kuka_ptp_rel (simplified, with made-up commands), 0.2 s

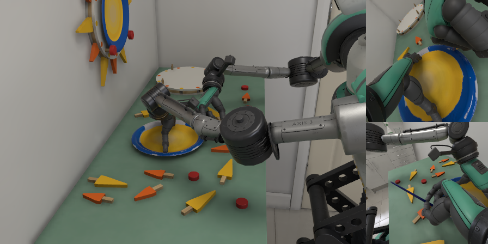R joints 37 50 -29 106 106 -71 -4, 429 -106 67, -51 51 -70, 68 73 4, 0, tips 18 38 106, 19 53 108, 7 45 62, -10 43 56, -22 42 51. L joints 81 -1 -73 46 90 -61 -46, 589 -132 2, 0 -1 -100, -11 99 -1, 96, tips 15 37 106, 21 -130 107, 4 -130 108, -13 -131 105, -31 -125 83. Torso joints 192. Base. Camera 331 878 603, 18 -87 -46, -98 -19 -3

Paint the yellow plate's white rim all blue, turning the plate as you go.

R: PTP_REL {A1 1.35, A2 1.05, A3 0.38, A4 -0.43, A5 3.20, A6 -0.60, A7 1.42}
L: PTP_REL {A1 0.30, A2 0.18, A3 0.09, A4 0.38, A5 0.02, A6 -0.28, A7 0.33}
L: SET_thumb({thumb_x -0.1, thumb_y -0.2, thumb_z 0.9})
